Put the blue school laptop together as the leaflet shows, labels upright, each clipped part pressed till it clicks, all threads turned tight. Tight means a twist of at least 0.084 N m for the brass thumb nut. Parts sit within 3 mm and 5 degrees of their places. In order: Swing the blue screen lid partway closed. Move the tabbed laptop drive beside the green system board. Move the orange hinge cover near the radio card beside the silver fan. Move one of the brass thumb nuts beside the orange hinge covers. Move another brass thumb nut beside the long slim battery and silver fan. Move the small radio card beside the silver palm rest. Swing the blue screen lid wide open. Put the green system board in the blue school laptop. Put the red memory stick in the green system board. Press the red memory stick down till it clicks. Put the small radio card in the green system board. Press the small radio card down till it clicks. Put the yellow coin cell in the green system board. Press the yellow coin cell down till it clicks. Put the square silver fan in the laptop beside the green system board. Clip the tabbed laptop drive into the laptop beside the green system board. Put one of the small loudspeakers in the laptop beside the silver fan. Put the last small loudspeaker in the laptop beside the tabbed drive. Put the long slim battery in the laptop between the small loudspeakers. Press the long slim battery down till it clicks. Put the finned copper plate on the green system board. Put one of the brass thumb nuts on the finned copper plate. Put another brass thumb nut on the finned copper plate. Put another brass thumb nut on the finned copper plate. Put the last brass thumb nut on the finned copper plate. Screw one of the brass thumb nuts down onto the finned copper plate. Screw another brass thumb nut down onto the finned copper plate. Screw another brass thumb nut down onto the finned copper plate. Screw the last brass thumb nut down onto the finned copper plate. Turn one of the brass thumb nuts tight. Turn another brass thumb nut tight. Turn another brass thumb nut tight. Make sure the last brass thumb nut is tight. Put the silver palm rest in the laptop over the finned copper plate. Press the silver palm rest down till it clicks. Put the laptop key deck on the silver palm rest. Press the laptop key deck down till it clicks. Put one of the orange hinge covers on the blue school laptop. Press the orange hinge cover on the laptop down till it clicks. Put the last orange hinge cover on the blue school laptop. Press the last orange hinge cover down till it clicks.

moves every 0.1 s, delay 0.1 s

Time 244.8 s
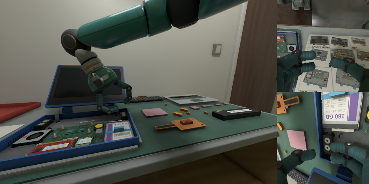C510 R484527325550586515418552477025t500479630i512520631m488521631e527459309 L400478267499600500404499474025t500522629i512480631m488480630e368445205

R490501498 B501489501
R492500497 B500491500
R493500497 B500493500
R496500498 B500496500
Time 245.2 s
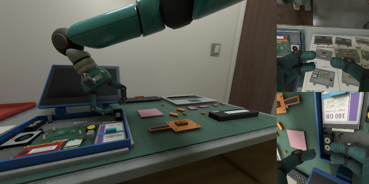C510 R480527324550586515418552477025t500479630i512520631m488521631e523459308 L400478267499600500404499474025t500522629i512480631m488480630e368445205

R498500500
hold
hold
hold
